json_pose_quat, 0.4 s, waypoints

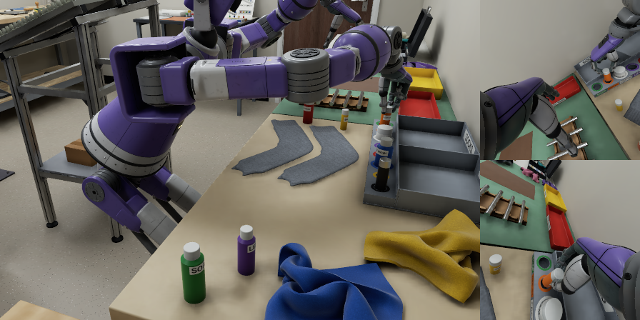R 604 152 98, 0 -1 -100, 58 81 -1, 18, tips 15 29 124, 23 63 125, 7 62 126, -10 43 55. L 466 348 226, 0 0 -100, -100 0 0, 96, tips 15 12 123, 21 -106 124, 4 -106 125, -12 -107 122. Base. Camera 473 -967 455, -23 86 -45, 97 26 0
{"right": {"position": [0.604, 0.152, 0.098], "rotation": [0.001, 0.306, 0.952, -0.004], "gripper": 0.018, "thumb": [0.015, 0.029, 0.124], "index": [0.023, 0.063, 0.125], "middle": [0.007, 0.062, 0.126], "ring": [-0.010, 0.043, 0.055]}, "left": {"position": [0.466, 0.348, 0.226], "rotation": [0.000, 0.707, -0.707, 0.000], "gripper": 0.096, "thumb": [0.015, 0.012, 0.123], "index": [0.021, -0.106, 0.124], "middle": [0.004, -0.106, 0.125], "ring": [-0.012, -0.107, 0.122]}, "base": [0.000, 0.000, 0.000]}

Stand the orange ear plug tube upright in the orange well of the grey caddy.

{"right": {"position": [0.606, 0.152, 0.089], "rotation": [0.003, 0.307, 0.952, -0.001], "gripper": 0.005, "thumb": [0.015, 0.042, 0.121], "index": [0.023, 0.059, 0.124], "middle": [0.006, 0.053, 0.123], "ring": [-0.010, 0.042, 0.056]}}
